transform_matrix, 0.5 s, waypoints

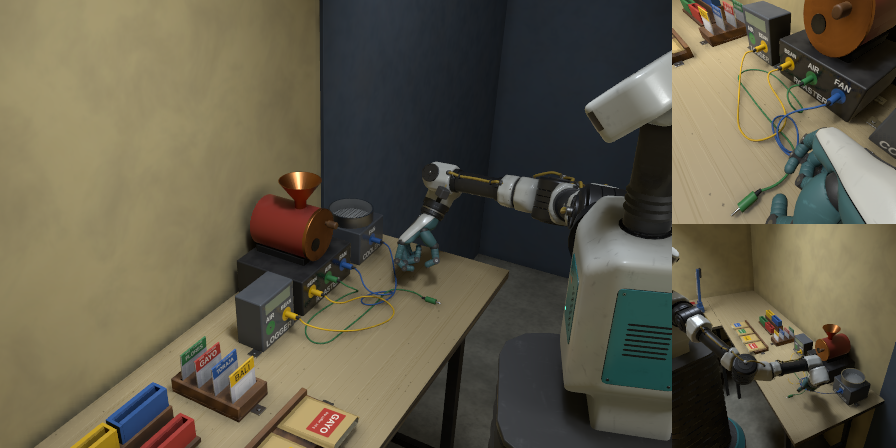R 339 -557 882, -31 46 -83, 95 23 -23, 13, tips 18 27 106, 17 67 108, 6 43 74, -10 40 66, -21 39 59. Base. Camera 224 895 1782, 19 -86 -47, -98 -22 0
matrix: -0.086 0.947 -0.310 0.339 0.859 0.228 0.459 -0.557 0.505 -0.227 -0.833 0.882; gripper: 0.013; thumb: 0.018 0.027 0.106; index: 0.017 0.067 0.108; middle: 0.006 0.043 0.074; ring: -0.010 0.040 0.066; little: -0.021 0.039 0.059
base: 0.000 0.000 0.000

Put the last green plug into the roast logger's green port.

matrix: -0.640 0.674 -0.369 0.322 0.601 0.738 0.306 -0.534 0.478 -0.026 -0.878 0.855; gripper: 0.014; thumb: 0.017 0.026 0.106; index: 0.017 0.068 0.108; little: -0.021 0.039 0.058
